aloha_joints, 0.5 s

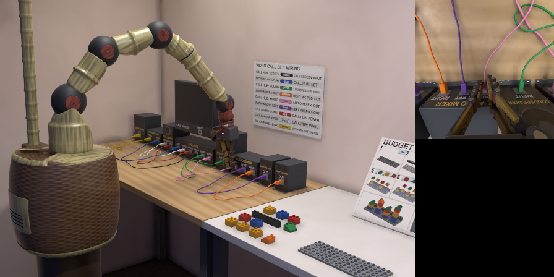R joints 15 37 27 75 2 33 -13, 709 -174 854, 13 -1 -99, 7 100 0, 11. Torso joints 250. Base. Camera -853 -1718 1451, 66 72 -21, 74 -68 0
[0.260, 0.649, 0.473, 1.303, 0.038, 0.580, -0.219, 0.08, 0.250, 0.000, 0.000, 0.000]

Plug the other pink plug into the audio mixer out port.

[0.261, 0.651, 0.471, 1.300, 0.038, 0.585, -0.219, 0.19, 0.250, 0.000, 0.000, 0.000]
